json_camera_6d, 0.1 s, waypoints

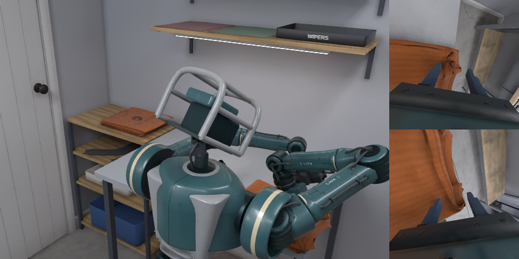R 340 299 1212, 34 94 6, 70 -21 -69, 60. L 442 252 1332, 38 92 11, 68 -20 -71, 59. Base. Camera 1601, 2 -92 -38
{"right": {"position": [0.340, 0.299, 1.212], "rotation": [0.630, -0.277, 0.725, 0.698, -0.206, -0.685], "gripper": 0.060}, "left": {"position": [0.442, 0.252, 1.332], "rotation": [0.626, -0.345, 0.699, 0.679, -0.199, -0.706], "gripper": 0.059}, "base": [0.000, 0.000, 0.000]}

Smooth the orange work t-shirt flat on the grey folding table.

{"right": {"position": [0.341, 0.297, 1.211], "rotation": [0.631, -0.276, 0.725, 0.697, -0.207, -0.686], "gripper": 0.060}, "left": {"position": [0.442, 0.250, 1.331], "rotation": [0.621, -0.344, 0.704, 0.687, -0.194, -0.701], "gripper": 0.059}, "base": [0.000, 0.000, 0.000]}
